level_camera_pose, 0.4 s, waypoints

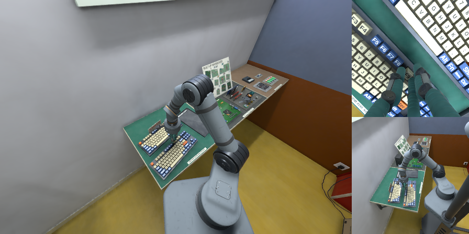R -20 738 448, 0 100 1, -76 0 65, 19. Base. Camera 790, 0 74 67, 100 0 0
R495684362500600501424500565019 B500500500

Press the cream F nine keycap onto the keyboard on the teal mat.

R495687362500600501424500565016
